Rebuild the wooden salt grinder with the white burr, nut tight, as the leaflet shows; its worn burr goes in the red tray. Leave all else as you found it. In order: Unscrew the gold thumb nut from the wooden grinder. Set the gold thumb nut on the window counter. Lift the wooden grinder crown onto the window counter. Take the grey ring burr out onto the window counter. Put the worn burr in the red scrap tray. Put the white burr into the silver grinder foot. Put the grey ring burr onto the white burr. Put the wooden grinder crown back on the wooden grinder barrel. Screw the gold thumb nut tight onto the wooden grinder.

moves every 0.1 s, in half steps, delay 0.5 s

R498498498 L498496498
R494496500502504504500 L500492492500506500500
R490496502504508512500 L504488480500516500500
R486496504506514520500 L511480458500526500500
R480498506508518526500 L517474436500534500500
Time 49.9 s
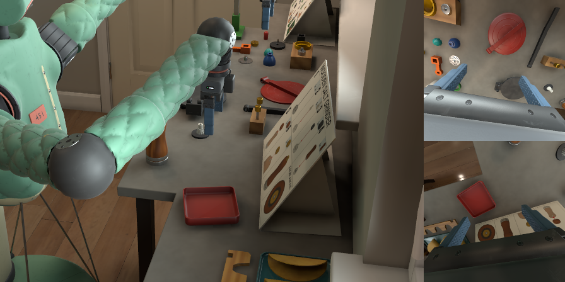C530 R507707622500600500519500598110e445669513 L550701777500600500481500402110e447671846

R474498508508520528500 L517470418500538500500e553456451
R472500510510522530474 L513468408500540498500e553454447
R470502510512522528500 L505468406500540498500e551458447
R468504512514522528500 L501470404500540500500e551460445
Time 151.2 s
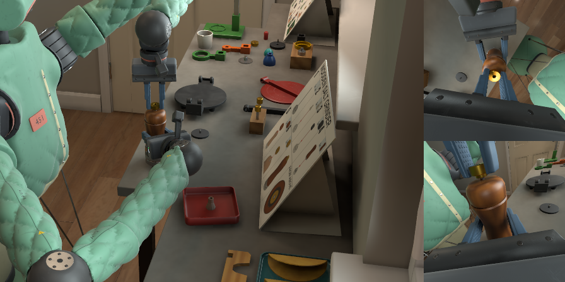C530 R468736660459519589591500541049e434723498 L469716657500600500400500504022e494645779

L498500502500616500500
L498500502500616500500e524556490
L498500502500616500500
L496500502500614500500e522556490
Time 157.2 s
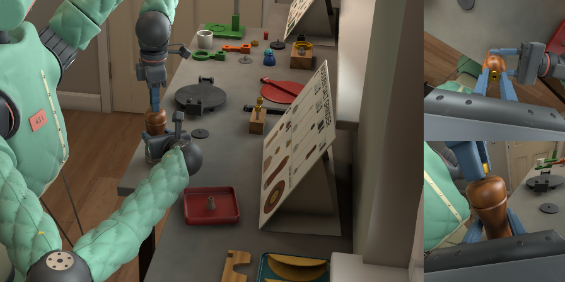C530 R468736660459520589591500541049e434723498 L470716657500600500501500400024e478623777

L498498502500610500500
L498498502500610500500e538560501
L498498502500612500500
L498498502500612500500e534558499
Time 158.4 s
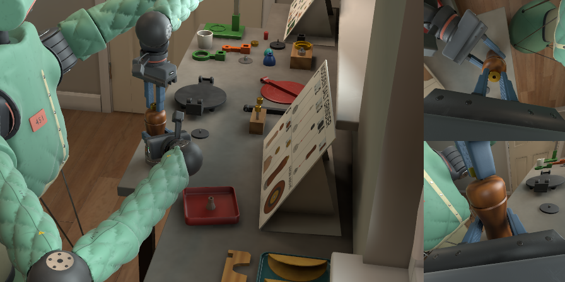C530 R468736660459519589591500541049e434723498 L469716657500600500433500575024e501658778

L498498502500610500500
L498498502500612500500e520556492
L498498502500610500500
L498498502500610500500e518554490
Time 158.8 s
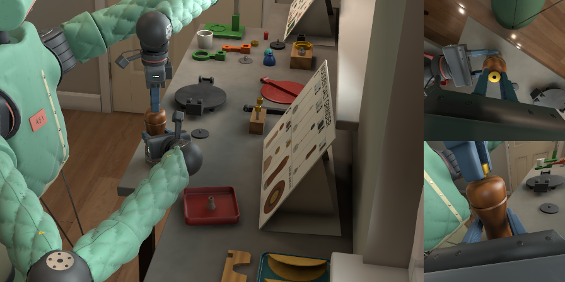C530 R468736660459519589591500541049e434723498 L469716657500600500497500600023e505666777

L498498502500606500500
L498498502500568500500
hold
L498498502498504500500
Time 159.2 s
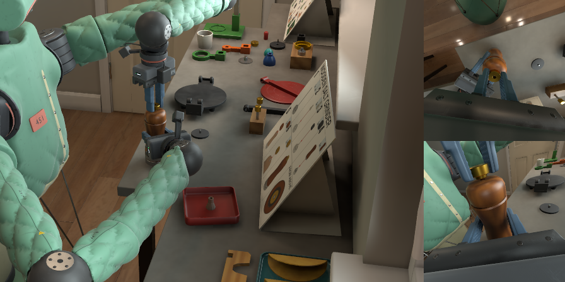C530 R468736660459519589591500541049e434723498 L469716657500600500576500565023e510678774

hold
hold
L498498502500500500510
L498498502500492500500
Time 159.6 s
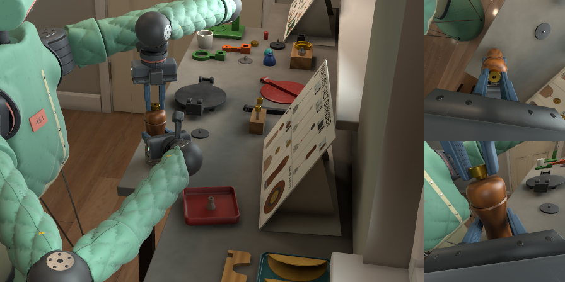C530 R468736660459519589591500541049e434723498 L469716657500600500598500520023e512684772

L498498502500454500500e494484510
L498498502500414500500
L498496502500392500500e484456518
L498496502500386500500
L500496502500386500500e482456514
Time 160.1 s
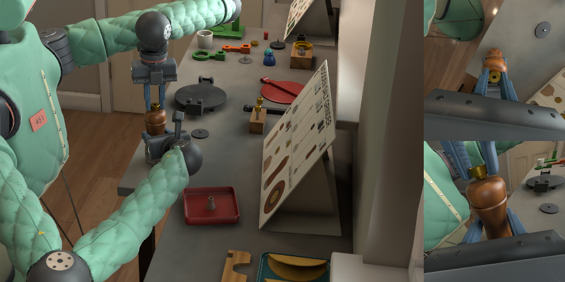C530 R468736660459519589591500541049e434723498 L469716657500600500598500520023e512685772

L498498502500386500500
L498496504500388500500e482460514
L498496504500386500500
L500496502498388500500e480460512
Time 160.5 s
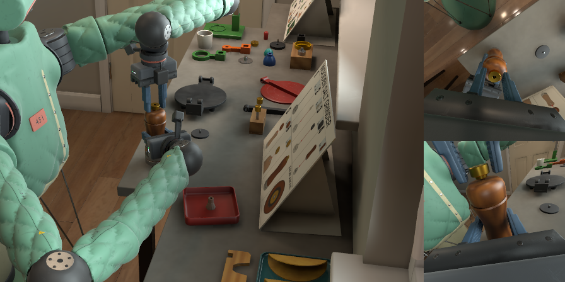C530 R468736660459519589591500541049e434723498 L469717657500600500568500573033e509675774

L500498502500386500500
L498496502500388500500e478456506
L498498502500388500500
L498496502500386500500e474454504
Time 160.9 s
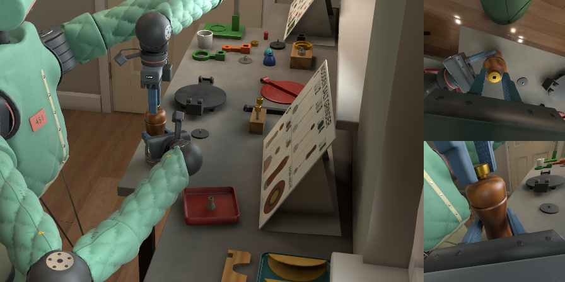C530 R468736660459519589591500541049e434723498 L469716657500600500493500600033e504665777

L498498502500386500500
L498496502500386500500e472452502
L498498502500384500500
L498496502500386500500e470450498
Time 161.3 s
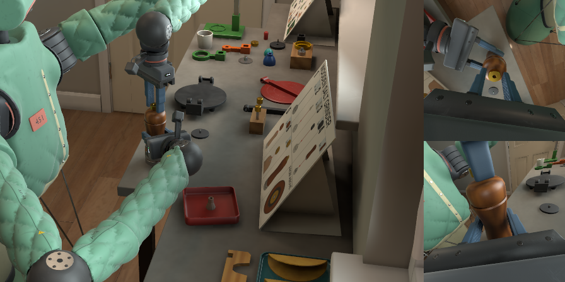C530 R468736660459519589591500541049e434723498 L469716657500600500429500570033e501657778

L498498502500388500500
L498496502500386500500e466448495
L500498502500388500500
L500496502500386500500e460444489
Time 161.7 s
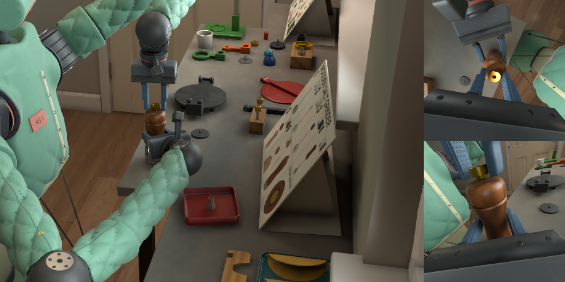C530 R468736660459519589591500541049e434723498 L469717657500600500400500496033e495646779

L498498502500388500500
L498496502500386500500e454442483
L498496504500386500500
L498496502500386498500e448440477
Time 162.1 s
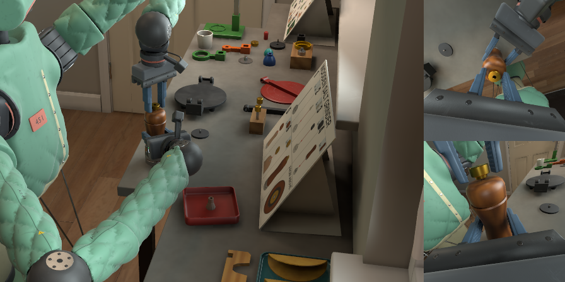C530 R468736660459519589591500541049e434723498 L469716657500600500444500417033e485631778

L498498502500388498500e446438471
L498498502500388500500e442438467
L498496502500392500500
L500496502500434500500
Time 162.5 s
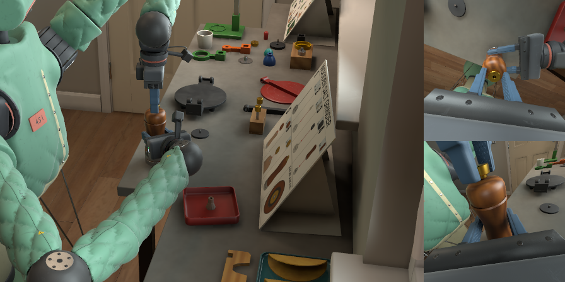C530 R468736660459519589591500541049e434723498 L469717657499600500511500401033e477622776

hold
hold
L498498504500500500484
hold
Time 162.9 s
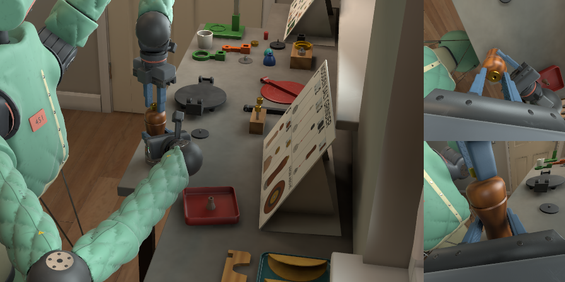C530 R468736660459519589591500541049e434723498 L469717657500600500581500442033e464608771

hold
hold
hold
hold
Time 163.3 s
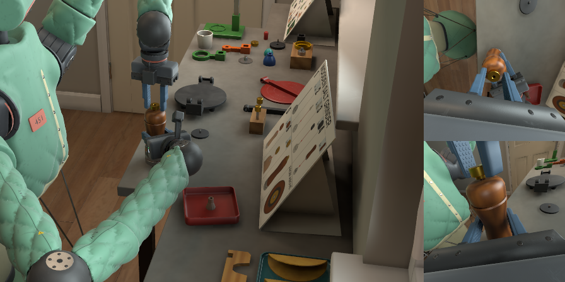C530 R468736660459519589591500542049e434723499 L470716657499600500595501468033e459603769

L498498502498508500492
L498498500498546500500e536530511
L498498502500588500500
L500498502500608500500e576570525
L500498502498614500500
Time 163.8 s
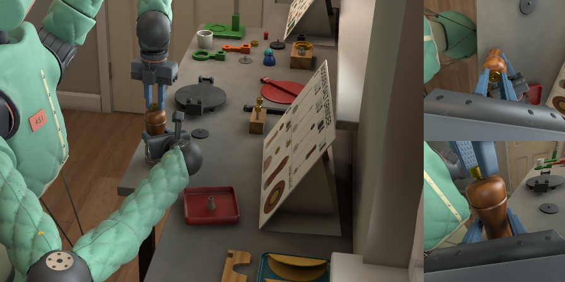C530 R468736660459519589591500541049e434723498 L469716657500600500595501468022e459603769

L498498502498612500500e570572521
L498498502500614500500
L496498502500614500500e560570513
L498498502500614500500
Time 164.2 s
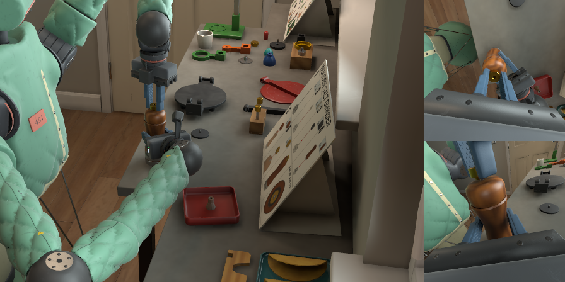C530 R468736660459519589591500541049e434723498 L469716657500600500573500432022e468612773

L498498502498612500500e550566509
L498498502498614500500
L498498502500614500500e546566505
L498498502500612500500e542564501
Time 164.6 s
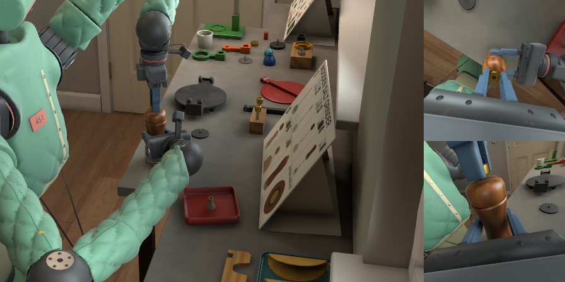C530 R468736660459520589591500541048e434723498 L469716657500600500511500401022e478622776

L498500502500616500500
L498500502500614500500e540564501
L498500504500612500500
L498500504500612500500e532558496
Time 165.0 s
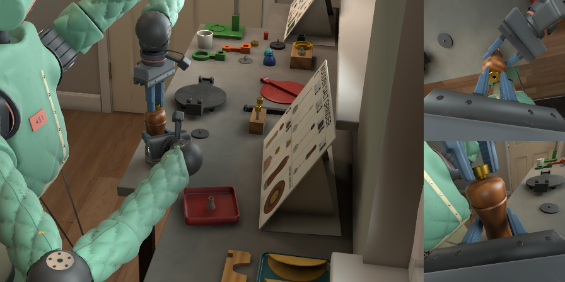C530 R468736660459520589591500541048e434723498 L469716657500600500427500431022e489638779

L498500502500614500500
R498498502 L498500502500614500500e530558494
L498500502500614500500
L498500502500614500500e526558492
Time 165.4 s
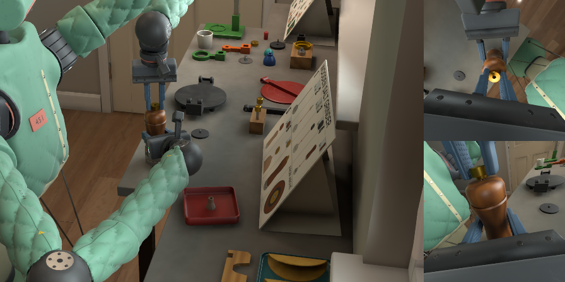C530 R468736660459519589591500541048e434723498 L469716657500600500400500498022e495647779

L498500502500614500500
L498500502500612500500e524556490
L498500502500616500500
L498500502500614500500e522558490
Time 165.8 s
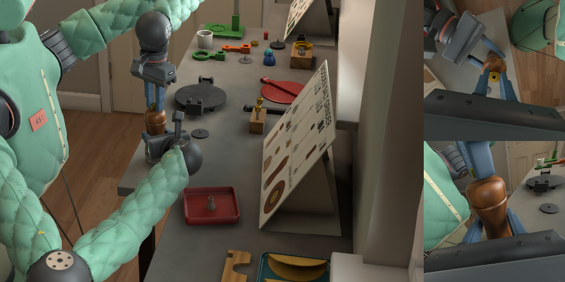C530 R468736660459519589591500541048e434723498 L469716657500600500437500578022e502660778

L498500502500614500500
L500500502500612500500e518554488
L500500502500614500500
L498500502498606500500e516556492
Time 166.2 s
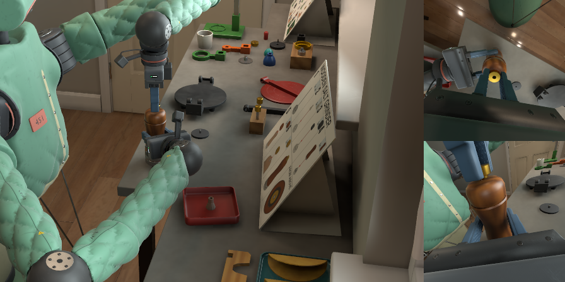C530 R468736660459519589591500541048e434723498 L469716657500600500504500600022e506668776

L498500500500566500500
L498500500500526500500
hold
hold
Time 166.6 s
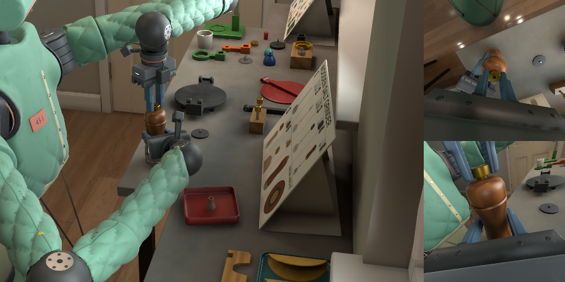C530 R468736660459519589591500541048e434723498 L469716657500600500576500565022e510679774

L498498502500500500500
hold
hold
hold
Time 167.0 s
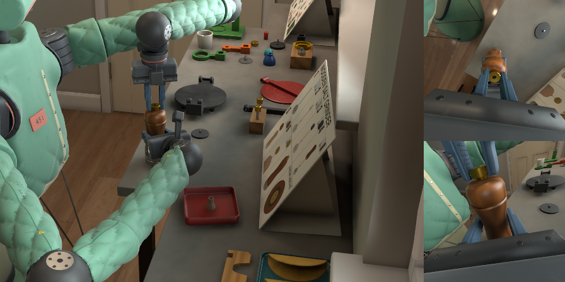C530 R468736660459519589591500541048e434723498 L469716657500600500598500519022e512685772

L498498502500500500511
hold
L498500502500498500500
hold
L498498502498496500500
L498496502498462500500
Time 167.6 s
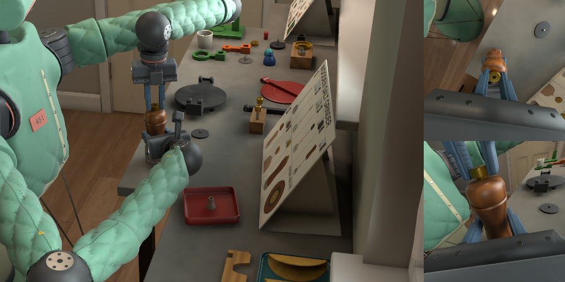C530 R468736660459519589591500541048e434723498 L469716657500600500598500518024e512685772

L498498502500420500500e492478512
L498498502500394500500e486462514
L498496502500386500500
L498496502500386500500e484458516
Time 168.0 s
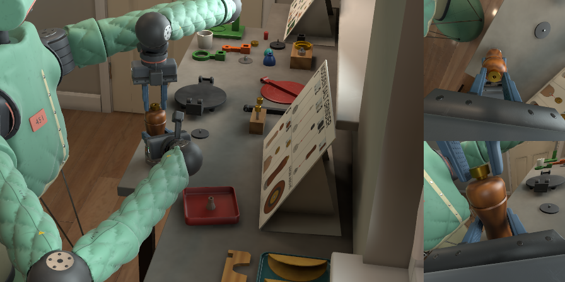C530 R468736660459519589591500541048e434723498 L469717657500600500598500520033e512685772

L498498502500386500500
L498496502500386500500e482456514
L498496502500386500500
L500496502500386500500e480458512
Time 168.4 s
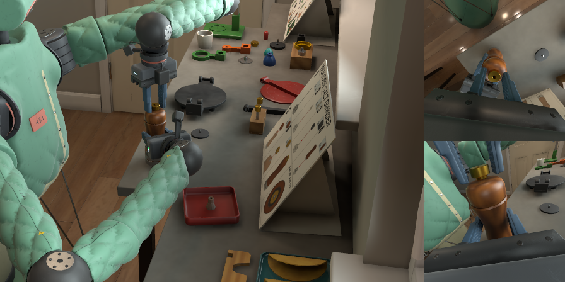C530 R468736660459519589591500541048e434723498 L469717657500600500571500570033e510679773

L498498502500386500500
L498498502500388500500e478456508
L498498502500388500500
L498496502500388500500e478456506
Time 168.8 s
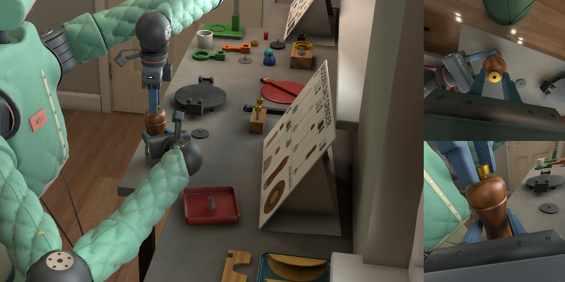C530 R468736660459519589591500541048e434723498 L469717657500600500497500600033e506669776

L498496502500386500500
L498496502500386500500e474452504
L498498502500386500500
L498496502500388500500e472454500
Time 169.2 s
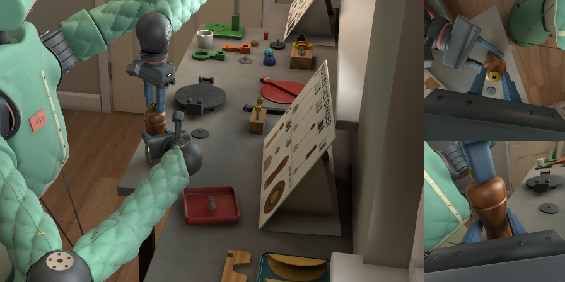C530 R468736660459519589591500541048e434723498 L469717657500600500425500566033e501659778

L500496502500388500500
L500496502500386498500e468450496
L498498502500388500500e464448493
L498498502500386500500
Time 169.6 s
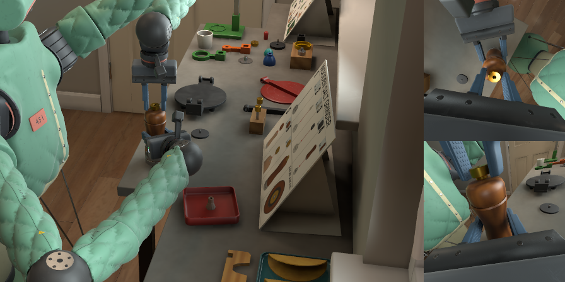C530 R468736660459519589591500541048e434723498 L469717657500600500401500489033e496648779

L498496502500386500500e462446489
L498496502500388500500
L498496502500386500500e454442483
L498498502500386500500
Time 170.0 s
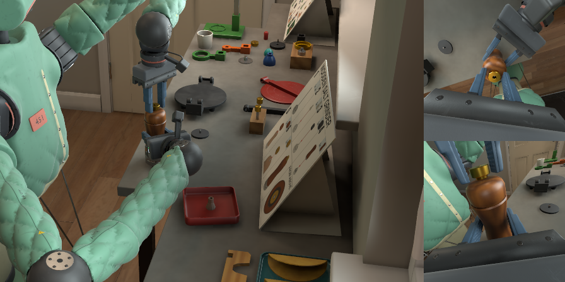C530 R468736660459519589591500542048e434723498 L470717657500600500440500420033e488636778

L498496502500386498500e446438475
L498498502500386498500
L498498502500390500500e442438467
L500496502500424500500
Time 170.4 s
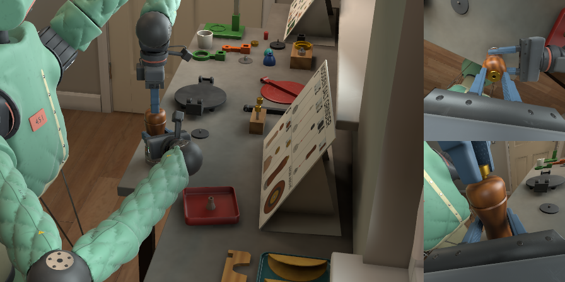C530 R468736660459520589591500541048e434723498 L469717657499600500518500402033e479624776

L500496504500468500500
hold
L500498504498500500484
hold
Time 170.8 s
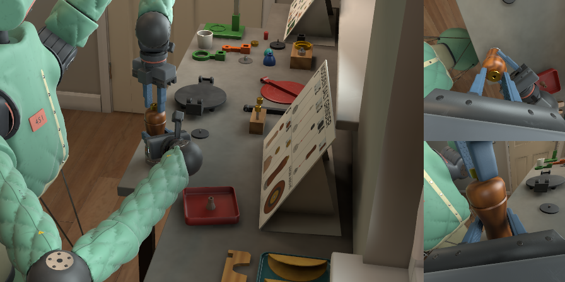C530 R468736660459520589591500541048e434723498 L469717656500600500584500446033e467610772

hold
hold
L498498502500504500500
L498498502500538500500
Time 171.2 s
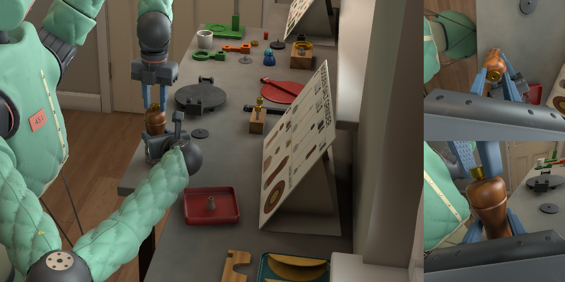C530 R468736660459519589591500542048e434723499 L470717657499600500595501468033e460604769

L498498502500580500500e560554519
L500498502500604500490
L498498502500612500500e572572521
L498498502500612500500
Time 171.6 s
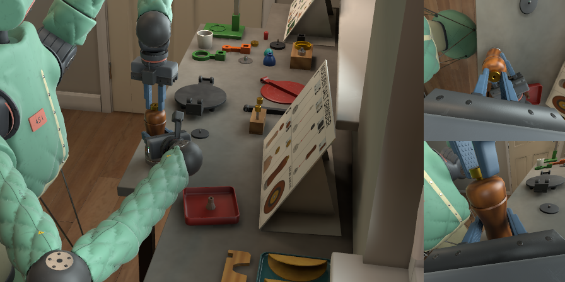C530 R468736660459519589591500541048e434723498 L469717657500600500594500467024e460604770

L498500502500616500500e564570515
L498500502500614500500
L496500502500612500500e556568509
L498500502500612500500
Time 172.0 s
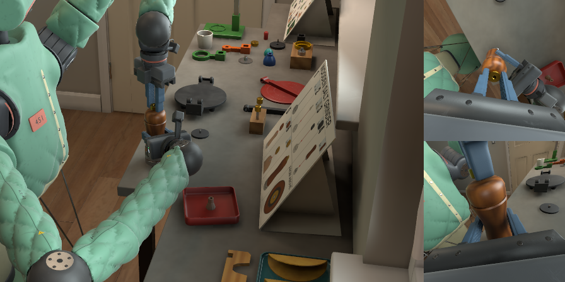C530 R468736660459519589591500542048e434723498 L470717657500600500562500421024e469613773

L498500502500614500500e548566507
L498500502500614500500
L496500502500614500500e542564503
L498500502500612502500
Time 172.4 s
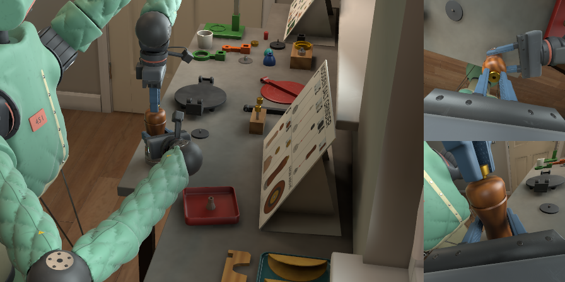C530 R468736660459520589591500541048e434723498 L469716657500600500484500401022e481626777

L498500504500612502500e538562501
L498500504500614500500
L498500504500614500500e534560497
L498500502500612500500
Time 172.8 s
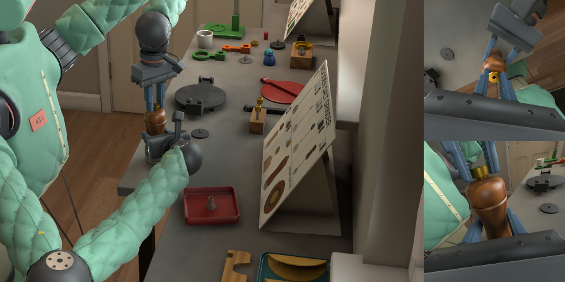C530 R468736660459520589591500541048e434723498 L469717656500600500416500445022e490639779

L498500502500614500500e530560496
L498500502500614500500
L498500502500614500500e526556492
L498500502500614500500
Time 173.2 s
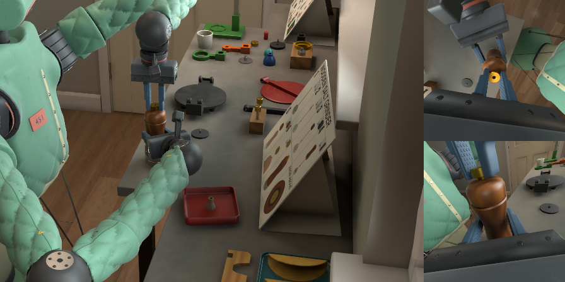C530 R468736660459520589591500541048e434723498 L469716657500600500406500533022e499653779

L498500502500612500500e524556490
L498500502500614500500
L498500502500612500500e522558490
L498500502500614500500e520556488
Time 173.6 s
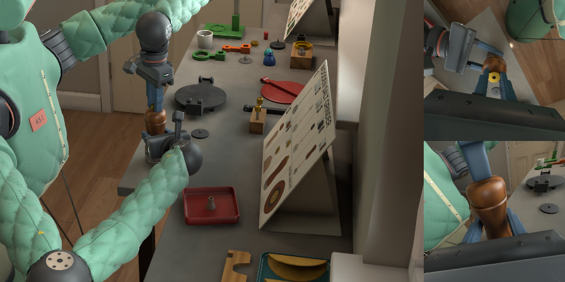C530 R468736660459519589591500541048e434723498 L469716657500600500451500587022e503661778

L500500502500614500500
L498500502500614500500e518556488
L498500502498608500500
L498500500498576500500
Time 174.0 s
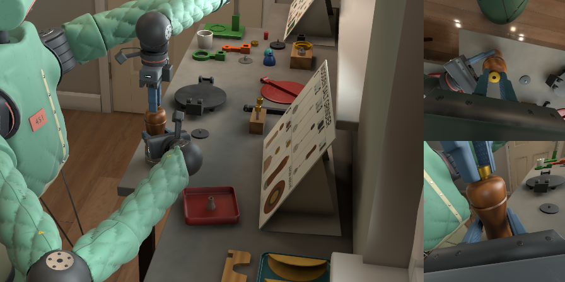C530 R468736660459519589591500541048e434723498 L469717657500600500531500595022e507672776

L498500500500532500500
hold
L498500502500500500500
hold
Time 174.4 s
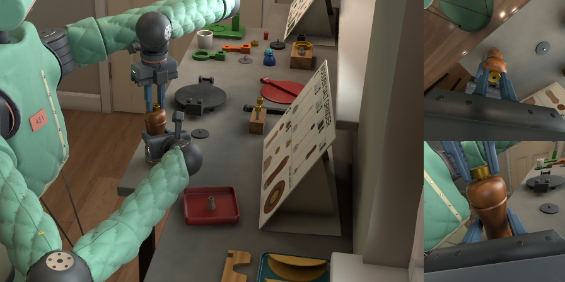C530 R468736660459519589591500541048e434723498 L469717657500600500591500542022e511682773

L498500502500500500511
hold
hold
L498498502500498500500
L498498502500496500500
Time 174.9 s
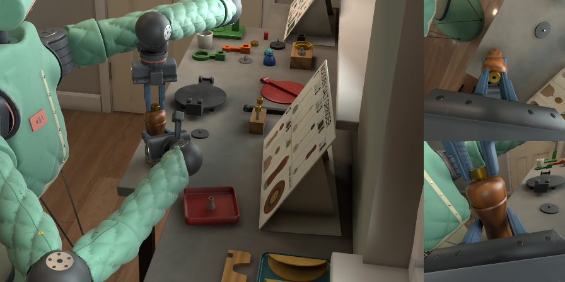C530 R468736660459519589591500541048e434723498 L469717657500600500598500519022e512686771

L498498502500462500500e494484510
L498498502500418500500
L498496502500392500500
L498496502500390500500e486462516
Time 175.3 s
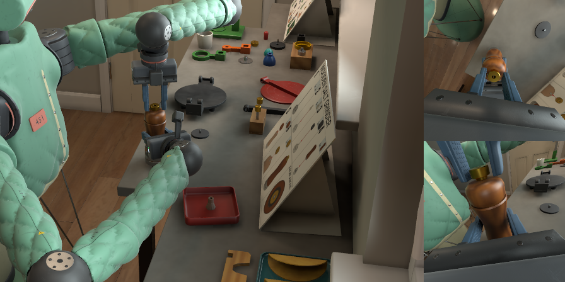C530 R468736660459519589591500542048e434723498 L469717657500600500598500519033e512687771

L498496502500388500500
L498496502500388500500e482456514
L498498502500386500500
L498496502500388498500e482458510
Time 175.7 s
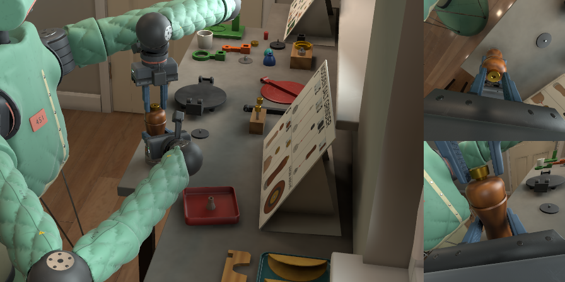C530 R468736660459520589591500541048e434723498 L469717657500600500584500555033e510680773

L498498502500384498500
L498498502500386500500e480458510
L498498502500388500500
L500496502500388500500e478456508
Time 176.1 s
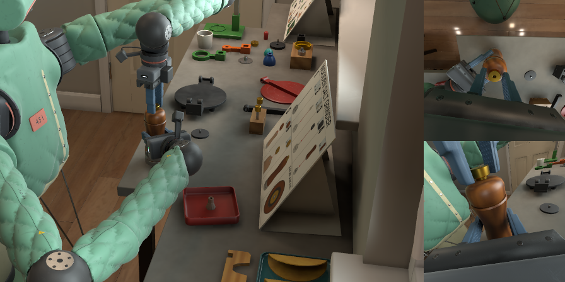C530 R468736660459519589591500541048e434723498 L469717657499600500527500596033e508672775

L498496502498386500500
L498496502498386500500e476456506
L498498502500388500500
L498498502500386500500e474452500
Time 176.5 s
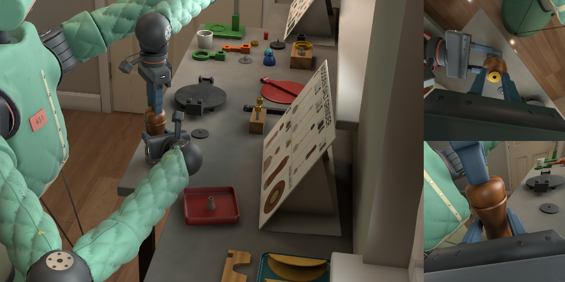C530 R468736660459519589591500541048e434723498 L469717657500600500448500585033e503662777

L498498502500386500500
L498496502500386500500e468450498
L500496502500388500500
L500496502500386500500e466450495
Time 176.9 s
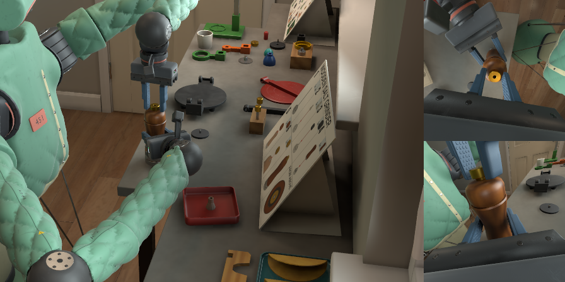C530 R468736660459520589591500541048e434723498 L469717657500600500401500511033e496649779

L498498502500384500500
L498498502500388500500e462446489
L498496502500388500500
L498496502500388500500e458444485
